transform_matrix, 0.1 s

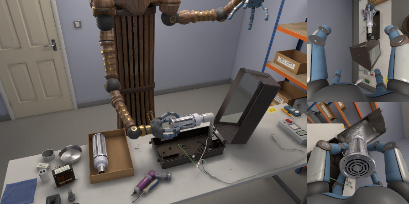R 727 70 238, 0 100 0, 96 0 26, 84, tips 0 -52 178, 50 1 178, 0 52 178, -54 2 178. L 523 597 807, 51 -51 -69, -78 -61 -13, 195, tips 0 110 179, 110 0 179, 0 -110 179, -110 0 179. Camera 1811 -453 1197, -79 26 -55, 31 95 1
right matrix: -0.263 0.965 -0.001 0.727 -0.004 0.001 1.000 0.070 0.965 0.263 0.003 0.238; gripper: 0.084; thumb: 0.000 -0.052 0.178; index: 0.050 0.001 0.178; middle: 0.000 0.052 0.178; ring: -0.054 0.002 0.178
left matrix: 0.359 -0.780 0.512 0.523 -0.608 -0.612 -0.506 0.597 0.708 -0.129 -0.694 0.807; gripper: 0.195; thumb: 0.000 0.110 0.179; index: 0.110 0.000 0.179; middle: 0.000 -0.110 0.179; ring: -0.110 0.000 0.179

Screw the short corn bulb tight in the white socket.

right matrix: 0.148 0.989 -0.009 0.724 -0.001 0.009 1.000 0.070 0.989 -0.148 0.003 0.237; gripper: 0.069; thumb: 0.000 -0.041 0.175; index: 0.036 0.000 0.174; middle: -0.001 0.035 0.174; ring: -0.036 -0.001 0.173
left matrix: 0.359 -0.780 0.512 0.523 -0.608 -0.612 -0.506 0.597 0.708 -0.130 -0.694 0.807
